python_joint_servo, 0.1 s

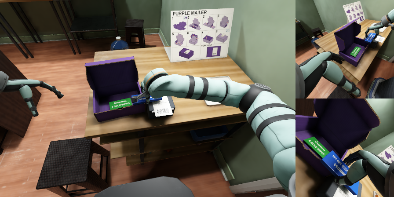R joints 62 42 -60 114 67 -103 104, 489 -76 928, 0 0 -100, 100 10 0, 40, tips 13 12 104, 18 65 105, 4 65 105. L joints 76 91 -75 109 139 -59 29, 435 259 1024, -42 -39 -82, -88 40 26, 81, tips 13 10 103, 18 -89 104, 3 -90 106. Torso joints 266. Base. Head -10 46. Camera 124 -13 1386, 61 -12 -79, -17 -99 2
right.servo_j([1.082, 0.734, -1.043, 1.986, 1.162, -1.799, 1.819])
right.gripper.move(0.040)
right.move_thumb(0.013, 0.012, 0.104)
right.move_index(0.018, 0.065, 0.105)
right.move_middle(0.004, 0.065, 0.105)
left.servo_j([1.324, 1.586, -1.316, 1.901, 2.434, -1.031, 0.501])
left.gripper.move(0.081)
left.move_thumb(0.013, 0.010, 0.103)
left.move_index(0.018, -0.089, 0.104)
left.move_middle(0.003, -0.090, 0.106)
torso.move(0.266)
base.move(0.000, 0.000, 0.000)
head.move(-0.173, 0.802)

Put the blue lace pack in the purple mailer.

right.servo_j([1.150, 0.568, -1.079, 1.880, 1.173, -1.875, 1.896])
right.gripper.move(0.025)
right.move_thumb(0.013, 0.024, 0.103)
right.move_index(0.017, 0.057, 0.104)
right.move_middle(0.003, 0.060, 0.104)
left.servo_j([1.323, 1.586, -1.316, 1.901, 2.435, -1.030, 0.500])
left.move_thumb(0.012, 0.010, 0.103)
